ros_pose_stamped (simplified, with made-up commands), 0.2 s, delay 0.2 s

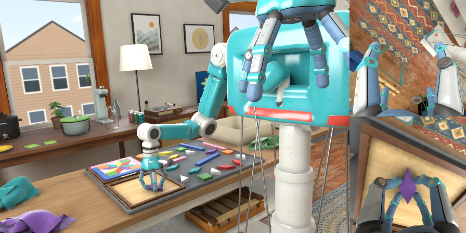R 305 -385 31, 0 1 -100, 91 -42 -1, 37, tips 0 -25 124, 25 0 123, 0 25 123, -25 0 123. L 497 292 448, 0 1 -100, -1 -100 -1, 126, tips 0 73 123, 73 0 123, 0 -73 123, -73 0 123. Base. Camera 804 466 479, -58 -79 -18, -80 60 -7
right_pose: {position: {x: 0.3051, y: -0.3850, z: 0.0309}, orientation: {x: -0.843, y: -0.538, z: 0.000, w: 0.004}}
right_gripper: {position: 0.0367}
right_thumb: {thumb_x: 0.0000, thumb_y: -0.0246, thumb_z: 0.1236}
right_index: {index_x: 0.0254, index_y: 0.0000, index_z: 0.1235}
right_middle: {middle_x: 0.0000, middle_y: 0.0255, middle_z: 0.1234}
right_ring: {ring_x: -0.0250, ring_y: 0.0000, ring_z: 0.1230}
left_pose: {position: {x: 0.4974, y: 0.2920, z: 0.4480}, orientation: {x: -1.000, y: 0.005, z: -0.002, w: 0.004}}
left_gripper: {position: 0.1261}
left_thumb: {thumb_x: 0.0000, thumb_y: 0.0727, thumb_z: 0.1231}
left_index: {index_x: 0.0728, index_y: 0.0000, index_z: 0.1231}
left_middle: {middle_x: 0.0000, middle_y: -0.0728, middle_z: 0.1231}
left_ring: {ring_x: -0.0728, ring_y: 0.0000, ring_z: 0.1231}
base: {forward: 0.0000, left: 0.0000, turn_left: 0.000}

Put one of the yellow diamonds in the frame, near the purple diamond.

right_pose: {position: {x: 0.3048, y: -0.3852, z: 0.0491}, orientation: {x: -0.843, y: -0.539, z: 0.000, w: 0.004}}
right_gripper: {position: 0.0449}
right_thumb: {thumb_x: 0.0000, thumb_y: -0.0296, thumb_z: 0.1236}
right_index: {index_x: 0.0291, index_y: 0.0000, index_z: 0.1231}
right_middle: {middle_x: 0.0000, middle_y: 0.0292, middle_z: 0.1230}
right_ring: {ring_x: -0.0286, ring_y: 0.0000, ring_z: 0.1227}
left_pose: {position: {x: 0.4974, y: 0.2916, z: 0.4481}, orientation: {x: -1.000, y: 0.005, z: -0.003, w: 0.004}}
